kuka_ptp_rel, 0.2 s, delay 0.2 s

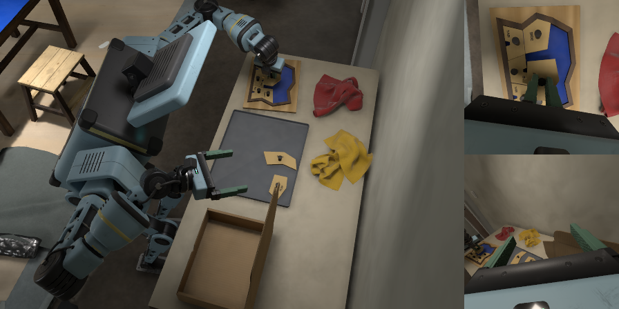R joints 52 104 19 137 82 -39 -136, 456 -272 1210, 89 41 -21, 42 -91 4, 110. L joints 125 65 -91 107 -106 98 112, 515 420 880, 11 31 -95, 95 -32 0, 15. Torso joints 331. Base. Camera 559 -896 2180, -10 57 -82, 99 12 -3

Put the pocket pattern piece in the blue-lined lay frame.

L: PTP_REL {A1 -0.21, A2 0.09, A3 -0.02, A4 -0.47, A5 0.00, A6 -0.30, A7 -0.24}
L: GRIP(14.0)
